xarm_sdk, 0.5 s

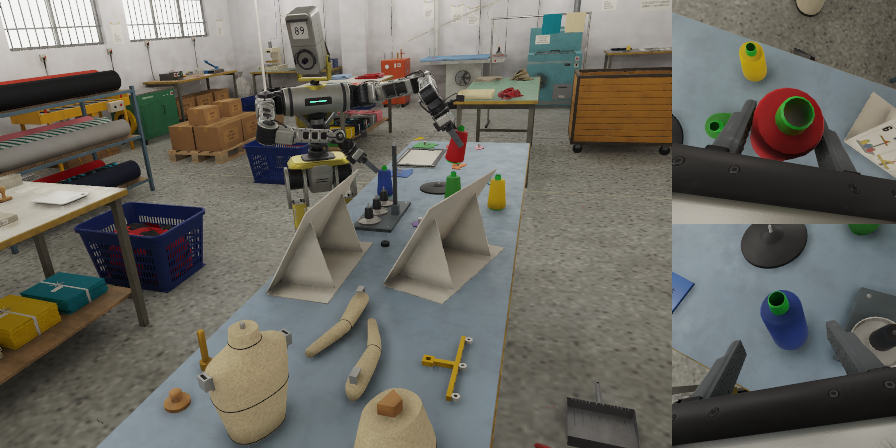R 291 186 137, -3 71 -71, 100 4 0, 88. L 599 446 283, 25 50 -83, 90 -45 0, 59. Base. Camera 2317 -311 712, -92 15 -37, 18 98 -6
right.set_servo_cartesian([291.1, 186.3, 137.4, -180.0, -45.0, 92.5])
right.set_gripper_position(681)
left.set_servo_cartesian([598.8, 446.4, 283.0, 180.0, -33.7, 63.6])
left.set_gripper_position(454)
base.move(0.0, 0.0, 0.0)

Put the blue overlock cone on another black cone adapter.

right.set_servo_cartesian([291.4, 186.7, 137.7, -179.9, -45.0, 92.5])
left.set_servo_cartesian([636.9, 295.6, 291.1, 180.2, -26.9, 50.8])
left.set_gripper_position(377)
